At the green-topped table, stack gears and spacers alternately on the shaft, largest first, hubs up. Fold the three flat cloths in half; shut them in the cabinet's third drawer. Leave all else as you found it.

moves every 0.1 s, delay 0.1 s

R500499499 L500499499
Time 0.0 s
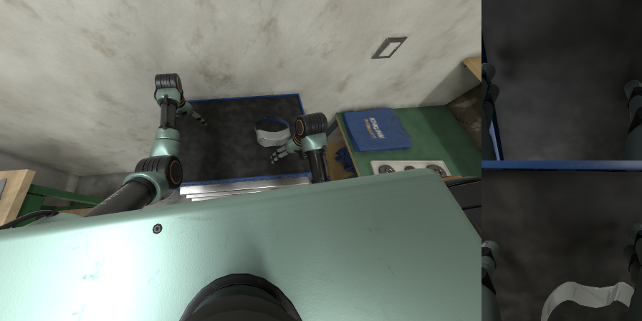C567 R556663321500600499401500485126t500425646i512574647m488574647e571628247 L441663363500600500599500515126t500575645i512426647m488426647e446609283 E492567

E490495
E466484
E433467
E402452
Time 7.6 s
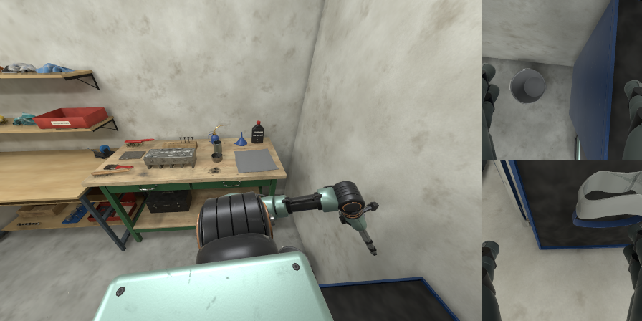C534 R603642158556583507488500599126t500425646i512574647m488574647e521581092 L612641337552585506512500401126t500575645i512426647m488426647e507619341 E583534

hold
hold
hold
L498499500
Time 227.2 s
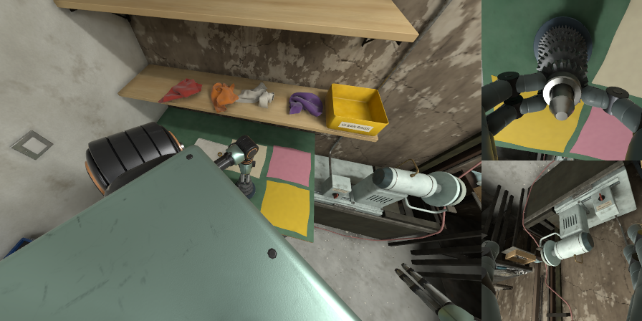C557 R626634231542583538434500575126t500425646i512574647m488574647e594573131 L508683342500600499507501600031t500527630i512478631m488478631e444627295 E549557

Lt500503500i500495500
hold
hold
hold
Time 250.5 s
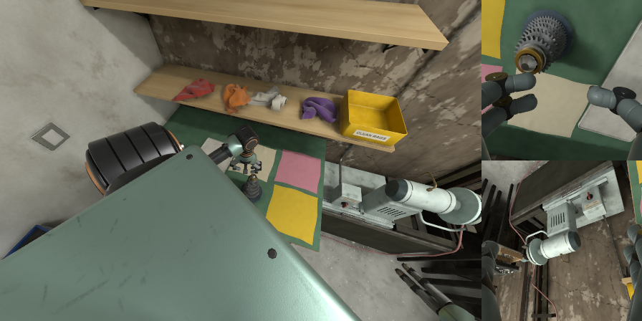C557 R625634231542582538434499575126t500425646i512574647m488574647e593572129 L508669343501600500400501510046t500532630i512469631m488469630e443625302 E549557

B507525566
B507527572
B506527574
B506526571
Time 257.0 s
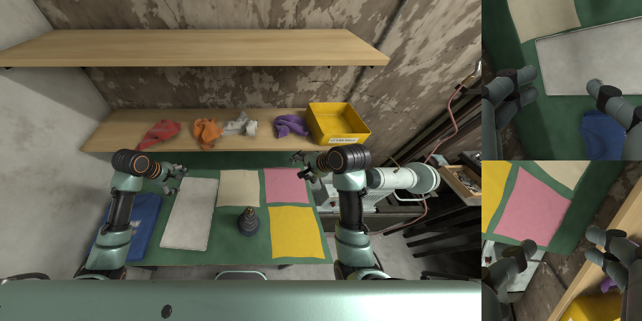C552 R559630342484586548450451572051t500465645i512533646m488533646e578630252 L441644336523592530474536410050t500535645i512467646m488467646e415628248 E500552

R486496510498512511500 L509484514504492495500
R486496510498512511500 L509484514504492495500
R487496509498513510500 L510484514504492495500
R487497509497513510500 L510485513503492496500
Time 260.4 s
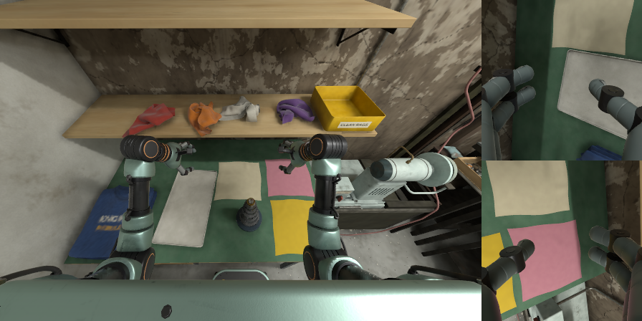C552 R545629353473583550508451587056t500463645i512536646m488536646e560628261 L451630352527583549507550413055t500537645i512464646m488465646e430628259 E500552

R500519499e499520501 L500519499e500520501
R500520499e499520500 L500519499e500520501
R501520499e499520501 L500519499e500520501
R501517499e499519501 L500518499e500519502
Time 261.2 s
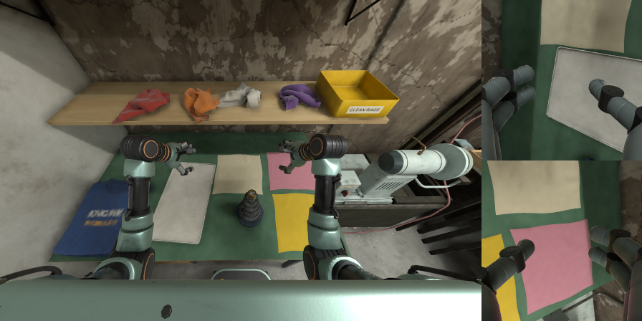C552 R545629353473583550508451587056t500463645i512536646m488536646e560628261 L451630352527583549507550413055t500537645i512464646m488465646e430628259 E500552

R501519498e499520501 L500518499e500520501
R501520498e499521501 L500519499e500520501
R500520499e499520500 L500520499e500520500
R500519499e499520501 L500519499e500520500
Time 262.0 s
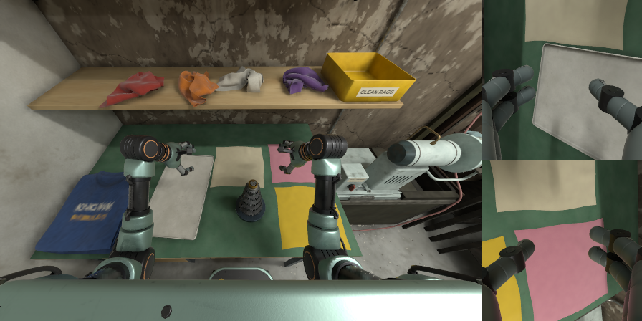C552 R545629353473583550508451587056t500463645i512536646m488536646e559628261 L451630352527583549507550413055t500537645i512464646m488465646e430628259 E500552

R501517499e499519502 L501517499e500519502
R500515499e499519503 L501515499e500519503
R500510499e499516504 L500510499e500516504
R500506499e499510503 L500506499e500510503
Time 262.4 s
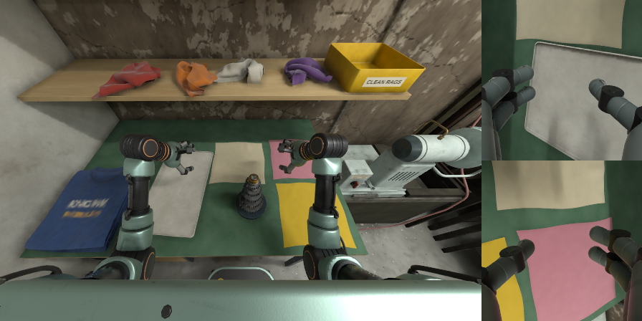C552 R545628353473583549508451587056t500463645i512536646m488536646e559628261 L452628352527583549507550413055t500537645i512464646m488465646e430628260 E500552

hold
hold
hold
hold
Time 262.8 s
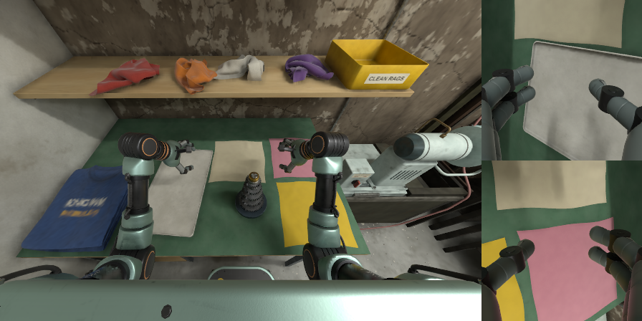C552 R545627353473583550508450587056t500463645i512536646m488536646e559629262 L451627352527583549507550413055t500537645i512464646m488465646e430628261 E500552

L500500499
R500500500 L500500500
R500502503499500499500 L501501503499500500500
R498503506498500498500 L503503506498500501500
R496506510497500498500 L505506511497500502500
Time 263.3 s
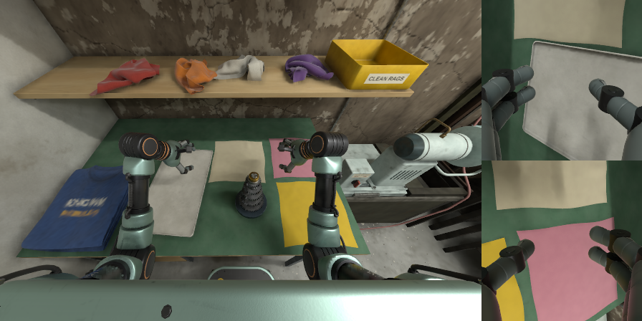C552 R545628354473583549507451587056t500463645i512536646m488536646e559629263 L452628353527583549507549413055t500537645i512464646m488465646e430628261 E500552

R496508514496501498500 L506508514496500502500
R495511517495501497500 L509509517495499503500
R492512519494500496500 L510511519494499504500
R490514520493500496500 L513513521493500504500
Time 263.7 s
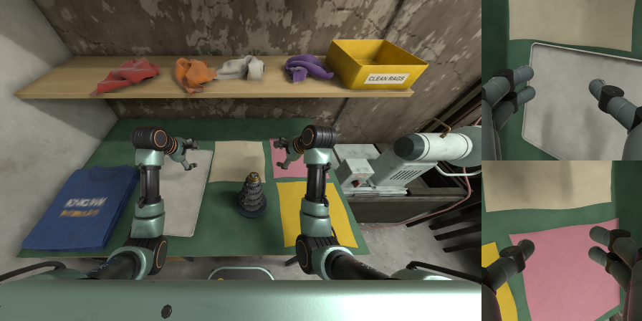C552 R543632360477587544506456590056t500463645i512536646m488536646e554626268 L454632359524587544505544410055t500537645i512464646m488465646e439627268 E500552

R489515520492500496500 L513515521492500505500
R488516519492500495500 L514516520492500505500
R489515517492500495500 L514515517493500505500
R488515514492500496500 L514514514493500505500
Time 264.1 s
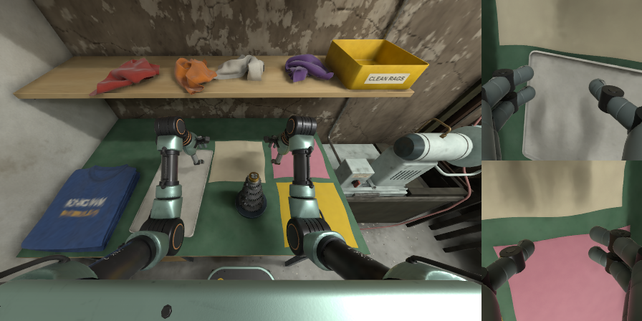C552 R538639369483593533504468595056t500463645i512536646m488536646e548620278 L460639368518593532503533405055t500537645i512464646m488465646e449621278 E500552

R487515511492500496500 L514514512492500504500
R485515509491500495500 L516514510491500505500
R484514509491500494500 L517514509490499506500
R485512507491500494500 L517513507490500506500
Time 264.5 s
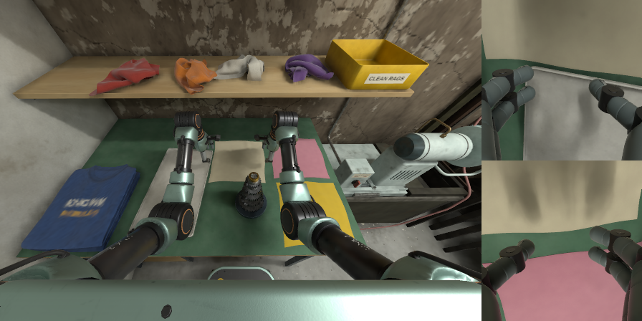C552 R532646374489598519502481598056t500463645i512536646m488536646e544612286 L466646374511597520501520402055t500537645i512464646m488465646e456614286 E500552

R488511504491500495500 L513512504491500505500
R492510502492500496500 L508510502493500504500
R496508500494500497500 L504508500494500504500
R499506499496500497500 L501506499495500503500
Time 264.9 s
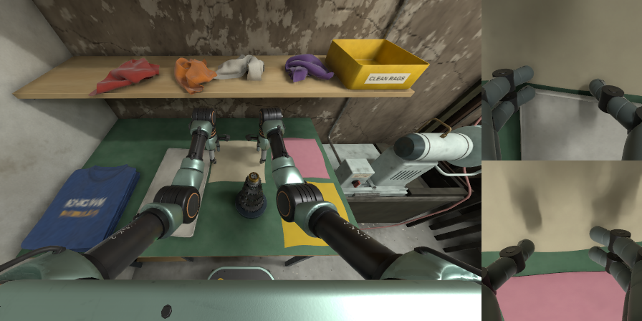C552 R527652376497600505501495600056t500463645i512536646m488536646e541603294 L472652376503600506500506400055t500537645i512464646m488465646e460605294 E500552

R501505498497500498500 L500505499497500502500
hold
hold
R500498499
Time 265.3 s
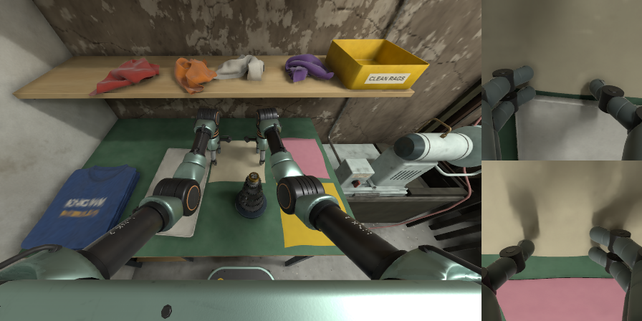C552 R527655376501600500501500600056t500463645i512536646m488536646e541599297 L472655376500600500500500400055t500537645i512464646m488465646e460601296 E500552

L500499498500500500500
hold
R500499499
hold
R499499499
hold
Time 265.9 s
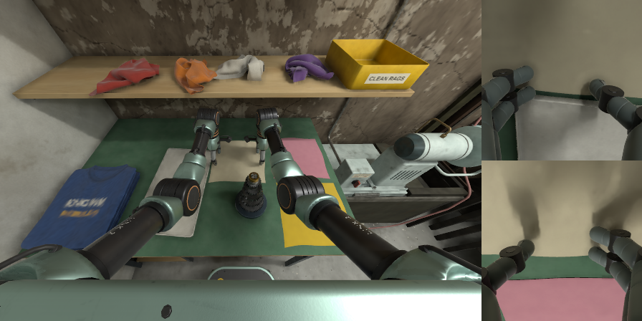C552 R527655376500600500501500600056t500463645i512536646m488536646e541599297 L472655376500600500500500400055t500537645i512464646m488465646e460601296 E500552

R500499499
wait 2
R501500498 L500501499
R501502498 L500503499
R500503498 L500503499
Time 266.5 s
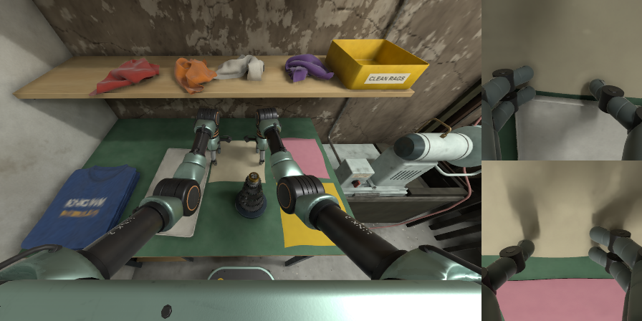C552 R527655376500600500501500600056t500463645i512536646m488536646e541599297 L472655376500600500500500400055t500537645i512464646m488465646e460601297 E500552

R500503498 L501503499
hold
hold
hold
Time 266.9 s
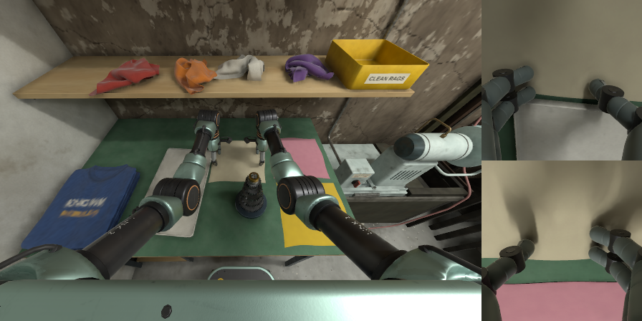C552 R527656376500600500501500600056t500463645i512536646m488536646e541599297 L472657376500600500500500400055t500537645i512464646m488465646e460601297 E500552

hold
Lm500499501
R501499498
hold
Lm500498500
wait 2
R500500498 L500501499
R500501498
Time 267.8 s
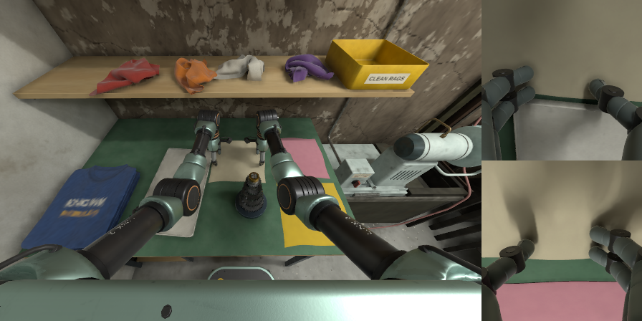C552 R527656376500600500501500600056t500463645i512536646m488536646e542600297 L472657376500600500500500400055t500537645i512464646m488465646e460601297 E500552

Rm500500501 L500501498m500498501
R500501499t500499501
Rm500499501 Lm500498501
hold
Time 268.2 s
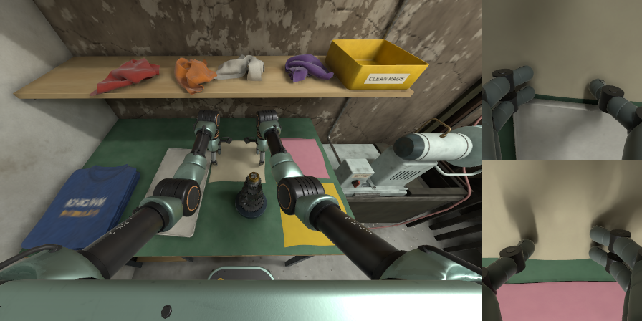C552 R527656376500600501501499600056t500463646i512536646m488536647e541600297 L472657376500600501500501400056t500537645i512464646m488464647e460602297 E500552

Rt500504500i500496500m500495500 Lt500496500i500504500m500503500
Rt500505500i500495500m500494500 Lt500495500i500505500m500505500
hold
Rt500505499i500495500 Lt500495500i500505500m500505500
Rt500506499i500495500m500494499 Lt500496500i500505500m500505500
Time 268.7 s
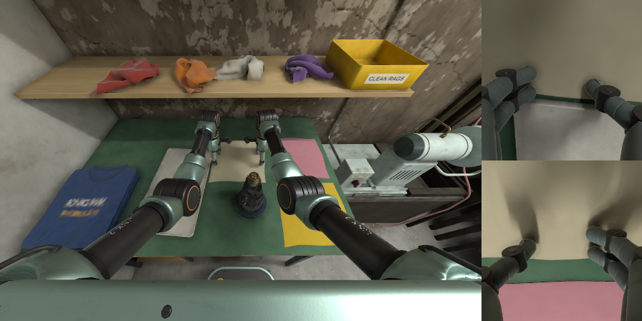C552 R527656376500600501501499600051t500465646i512532646m488535647e542600297 L472657376500600501500501400049t500533645i512467646m488465647e460602297 E500552

Ri500495500 Lt500496500i500505500
Rt500505500i500495500 Lt500496500i500505500m500501500
Ri500495500m500495500 Lt500496500i500505500m500499500
Rt500504500i500495500m500495500 Lt500496500i500505500
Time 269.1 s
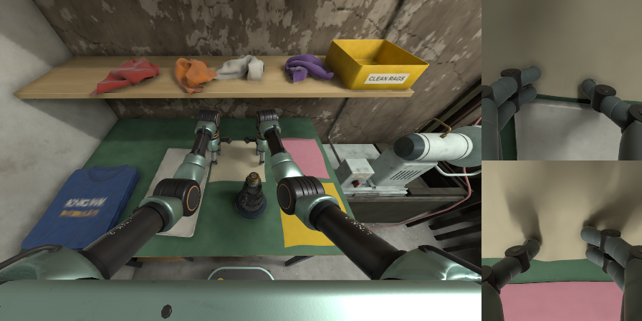C552 R527656376501600501501499600043t500469645i512526646m488532647e541600297 L472657376500600501500501400042t500528645i512472647m488466647e460602297 E500552

Rt500505500i500495500m500495500 Lt500496500i500505500
Ri500495500 Lt500496500i500505500
Rt500505500i500495500m500495500 Lt500496500
Rt500501500i500495500m500495500 Lt500496500i500506500
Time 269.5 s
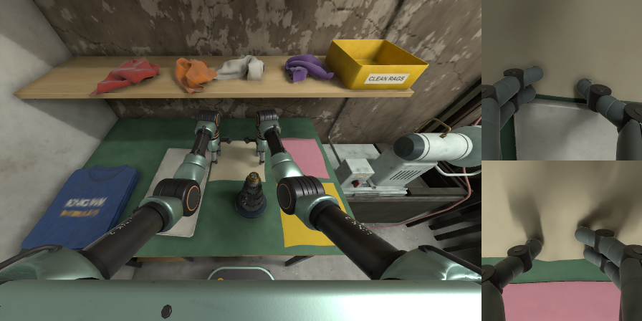C552 R527656376500600500501500600037t500471646i512520646m488530647e542600297 L472657376500600501500501400037t500524645i512474647m488465647e460602297 E500552

Ri500495500m500494500 Lt500496500i500501499
Ri500495500 L500502498t500496500
Ri500495500m500494499 Lt500496500
Ri500495500m500494499 Lt500496500i500500501
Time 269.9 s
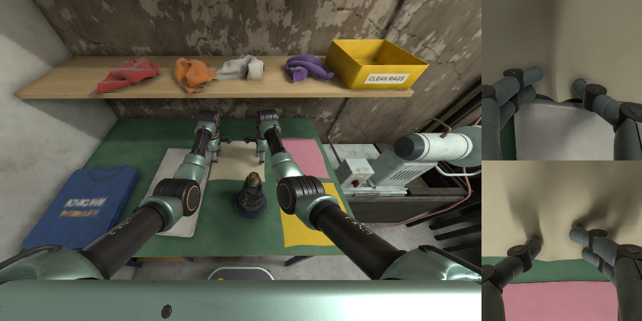C552 R527656376500600500501500600034t500470646i512515646m488528647e542599297 L472657376500600501500501400033t500519645i512474646m488465646e460602297 E500552

Ri500495500m500494499 Lt500495500i500499500
Ri500495500m500495500 Lt500495500
Ri500495500m500495500 Lt500495500
Ri500495500m500495500 Lt500495500
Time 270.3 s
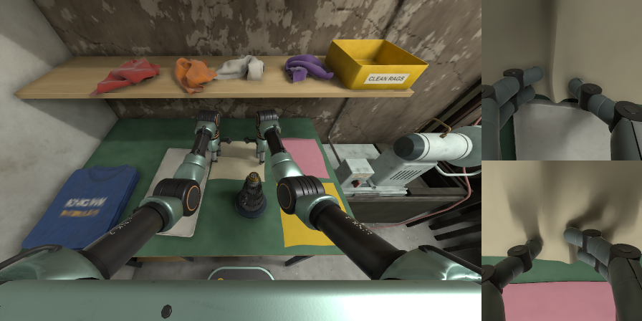C552 R527656376500600500501500600029t500471646i512509647m488524647e542599298 L472657376500600501500501400028t500515646i512474646m488464646e460602297 E500552

Ri500495500m500494500 Lt500495500
Ri500495500 Lt500494499
Ri500495500m500493500 Lt500493499m500501500
Rt500502500i500499500m500497499 Lt500493499
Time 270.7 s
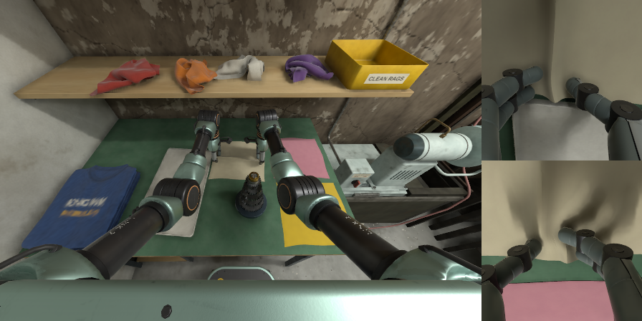C552 R527656377500600501501499600025t500471646i512504647m488522648e542599298 L472657376500600500500500400026t500512646i512473646m488464647e460601297 E500552

Rt500510498i500494497m500491497
Rt500519494i500488493m500485494 Lt500495500
Rt500524491i500485491m500482493 Lt500495500
Rt500519493i500487493m500486495 Lt500495500
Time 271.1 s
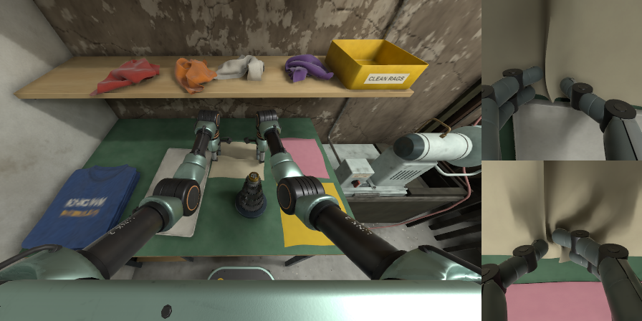C552 R527657376500600500501500600006t500481643i512497644m488512644e541600298 L472657376500600500500500400020t500506646i512473646m488464646e460602297 E500552

Ri500489495m500491498 Lt500495498i500503500m500504500
Rt500512496i500488495 Lt500487493i500510498m500511498
Rm500495499 Lt500480488i500516496m500517497
Rt500513495 Lt500483489i500516495m500518496
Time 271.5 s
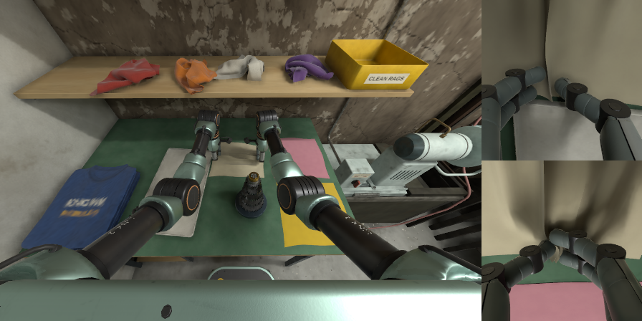C552 R527657376500600500501500600000t500485642i512496644m488503642e542600297 L472657376500600501500501400007t500498643i512478645m488468646e460601297 E500552

Rt500514494m500495498 Lt500489493m500514497
Rm500495498 Lt500491495i500512497m500510498
hold
Rm500495498 Lt500490495i500513497
Li500514496m500510498
hold
Lt500490493
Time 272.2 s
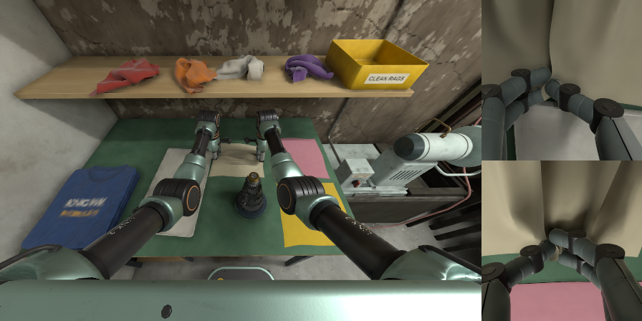C552 R527657376500600500501500600000t500485643i512496644m488502642e541600297 L472657376500600501500501400000t500492641i512481646m488478645e460602297 E500552

hold
Lm500510497
Li500515495
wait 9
R500498499 L499498499
R501495499 L499495499
R500491499500500500500t500514494m500495498 L499490499
R500487498500500501500t500514494 L500487499
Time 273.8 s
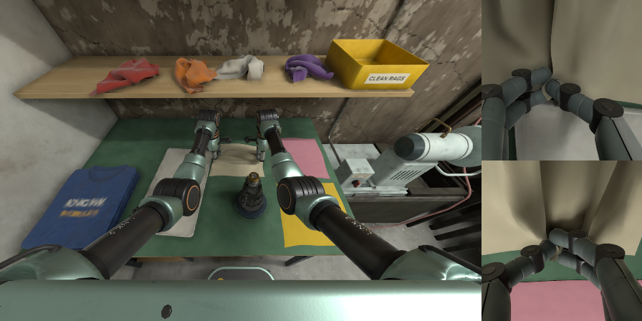C552 R527656376500600500501500600000t500486643i512496644m488502642e542600297 L472656376500600500500500400000t500492641i512482646m488480645e460601297 E500552

R501485498503500503500 L500487498503500498500m500508497
R502486498505500505500t500514494m500495498 L500486497506500496500
R501486499507500507500 L499487495508500494500
R501486499508500508500 L499488494509500494500
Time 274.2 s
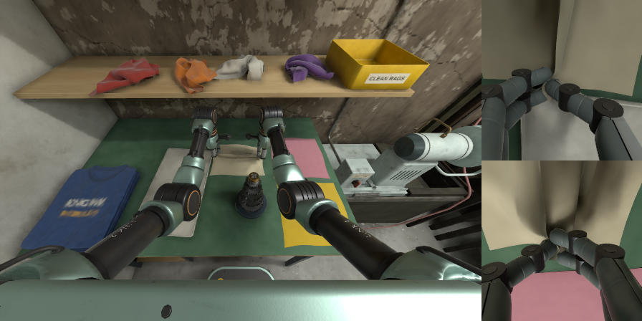C552 R527650376494600505501495600000t500486643i512497645m488501642e542602295 L472650375504600506500506400000t500492641i512482646m488480645e460604294 E500552

R501487499508500509500t500515493 L499489493509501493500
R501488500508500509500 L499489492509501493500
R501488501508500508500 L499489493509500493500
R500487501508500508500 L499489494509500494500
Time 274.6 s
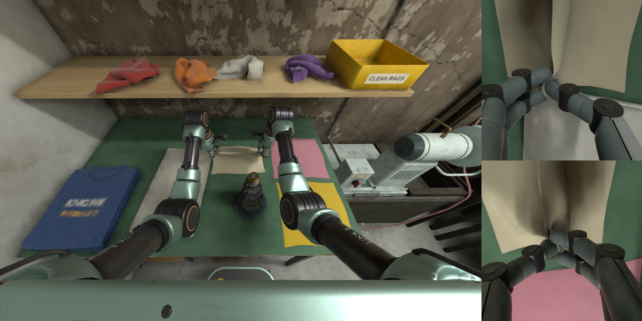C552 R527644377482597518502483598000t500487643i512497645m488501642e544609290 L472645373515597520500520402000t500492641i512482646m488480645e459612287 E500552

R500485502508500509500 L499488496509500494500
R501484503508500508500 L499486498509500494500
R501483504508500507500 L500484501509500494500
R501482505507500507500 L500483503508500494500
